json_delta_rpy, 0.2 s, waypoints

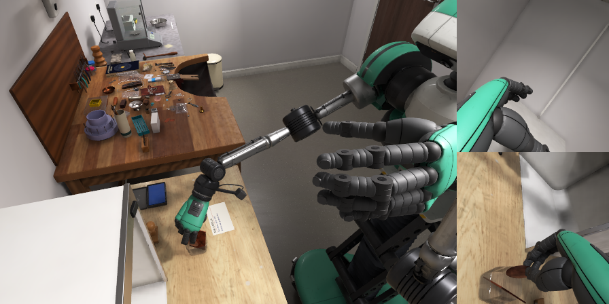R 682 -34 97, 27 -8 -96, 51 86 7, 0, tips 15 45 123, 24 55 125, 7 57 124, -10 43 56, -22 42 51. L 499 267 659, 86 -50 -11, -50 -81 -31, 96, tips 15 12 123, 21 -106 124, 4 -106 125, -13 -107 122, -28 -104 102. Camera 645 467 854, -13 -74 -66, -97 22 -5

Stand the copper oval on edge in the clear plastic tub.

{"right": {"position": {"x": -0.9, "y": -2.2, "z": -16.9}, "rotation": {"roll": 0.0, "pitch": -0.1, "yaw": 0.0}, "thumb": {"thumb_x": 2.1, "thumb_y": 11.5, "thumb_z": -4.4}, "index": {"index_x": -1.8, "index_y": -7.9, "index_z": -2.8}, "middle": {"middle_x": -0.7, "middle_y": -7.5, "middle_z": -3.8}, "ring": {"ring_x": -0.1, "ring_y": 0.2, "ring_z": 0.5}, "little": {"little_x": 0.3, "little_y": 0.1, "little_z": 0.0}}, "left": {"position": {"x": -0.4, "y": -0.7, "z": 0.3}}}
